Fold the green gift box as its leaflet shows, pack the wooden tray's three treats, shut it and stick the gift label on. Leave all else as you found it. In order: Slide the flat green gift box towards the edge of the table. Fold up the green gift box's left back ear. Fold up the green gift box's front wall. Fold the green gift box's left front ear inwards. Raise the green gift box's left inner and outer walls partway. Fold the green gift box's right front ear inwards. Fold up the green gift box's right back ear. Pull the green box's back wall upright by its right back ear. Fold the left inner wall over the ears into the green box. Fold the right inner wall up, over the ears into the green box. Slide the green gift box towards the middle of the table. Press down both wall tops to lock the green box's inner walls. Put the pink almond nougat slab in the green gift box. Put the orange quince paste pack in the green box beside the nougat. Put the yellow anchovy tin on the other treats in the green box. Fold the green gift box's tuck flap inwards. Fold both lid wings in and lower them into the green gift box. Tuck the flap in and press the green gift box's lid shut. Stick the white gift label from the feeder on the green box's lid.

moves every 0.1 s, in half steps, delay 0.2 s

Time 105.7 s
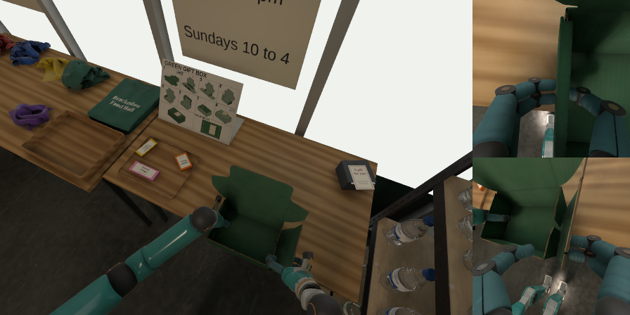C556 R542694288482577562594532488046t500468629i512531630m488531631e533700200 L487721327511594532591503459004t500521631i512500629m488501629e420690271

R461494543511506504500i500499500
R498494550504510494500i500500501
R539490548497514484500
R564480518493516481500
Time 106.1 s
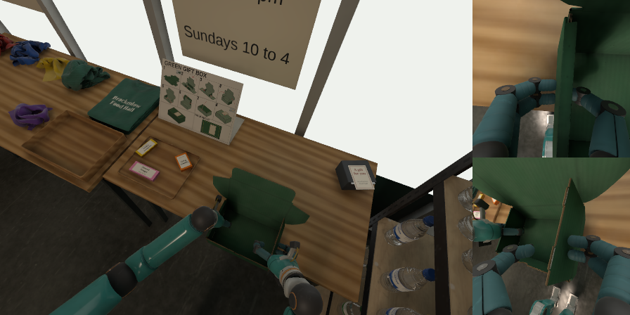C556 R533692297483571569592536486046t500468629i512530630m488532631e526700204 L487721328511594532591504459004t500521631i512500628m488501629e420690271

R572472483491516482500
R577476462493514486500 Li500517482m500515487
R583486455494512487500
R584498454495508489500
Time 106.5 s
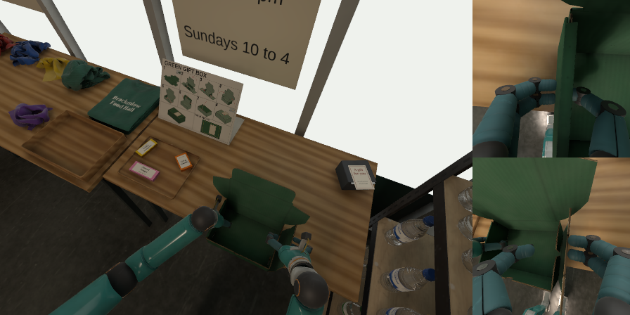C556 R547687299500575566594522474046t500468629i512531631m488531631e532695209 L487721328511594532591503459004t500522631i512500628m488501629e420690271

R584506457496506493500e544498467
R583514460497504495500
R582518462498504496500
R581530460
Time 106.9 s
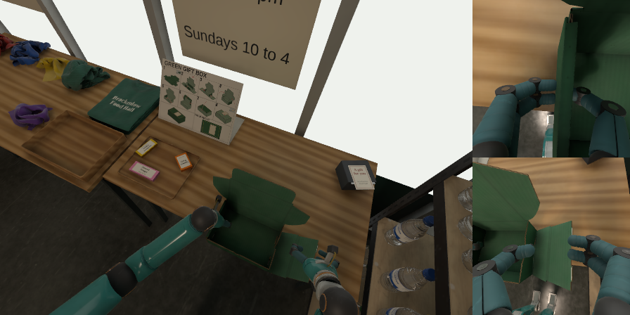C556 R566687289509577563594515468046t500468629i512531631m488531631e541695204 L487721327511594532591503459004t500522631i512500628m488501629e420690271

R577544462
R562556472
R542564482501498502500
R524580490502498504500
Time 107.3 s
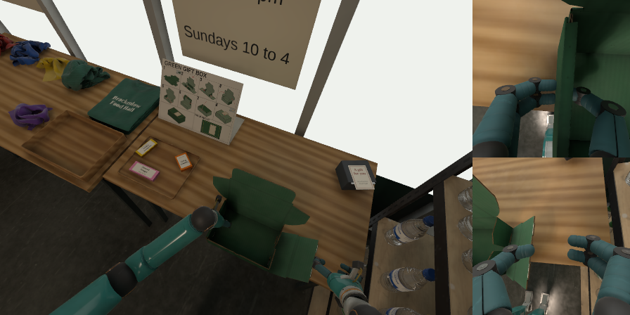C556 R582694281510578562593514467046t500468629i512531631m488531631e547696195 L487721327511594532591503459004t500522631i512500628m488501629e420690271

R513586494502498504500 Li500518481
R505558497501498502500
R502520499
hold
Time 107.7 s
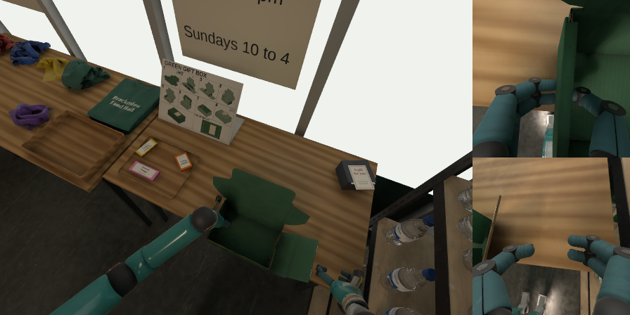C556 R587711279507577563594516469046t500468629i512531631m488531631e545699188 L487721327511594532591503459004t500522631i512501628m488501629e420690271

hold
R476500514503494505500
R454498529505490511500
R449492532506488513500
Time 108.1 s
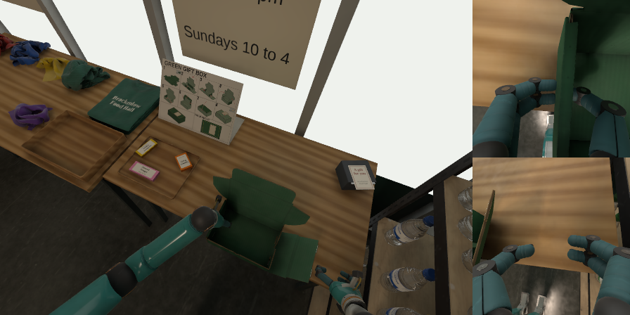C556 R587712279507577563594517470046t500468629i512531631m488531631e544700187 L487721328511594532591503459004t500522631i512501628m488501629e420690271

R453482527506488513500
R456468524506488513500
R458458523507488514500
R460464524509484518500
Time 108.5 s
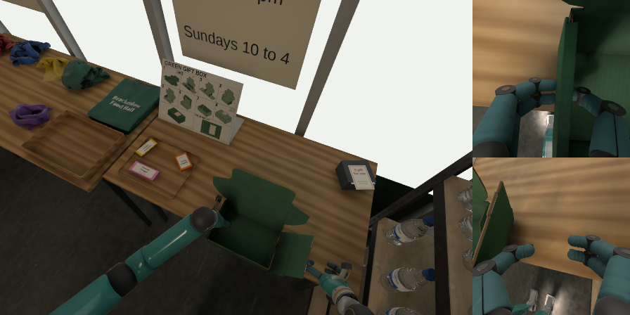C556 R576709286494574567594527479046t500468629i512531631m488531631e542700191 L487721328511594532591503459004t500522631i512501628m488501629e420690271

R460480524509482522500
R459490525510480524500
R457494526512478525500 Li500518480m500515486
R457494526512478525500t500500501
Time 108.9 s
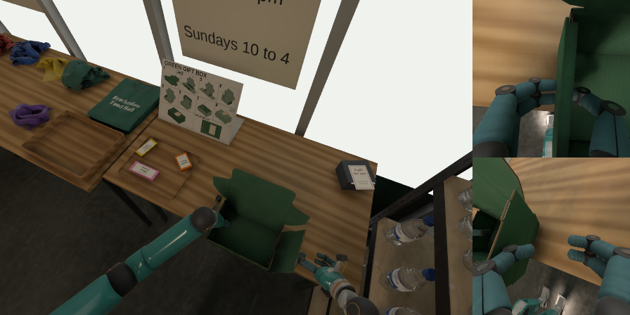C556 R567703291476568570591541492046t500468629i512531631m488531631e541698197 L487721328511594532591503459004t500522631i512501628m488501629e420690271

R455496526512478525500
R450498529511480522500
R445500529509484518500
R443502528505490511500
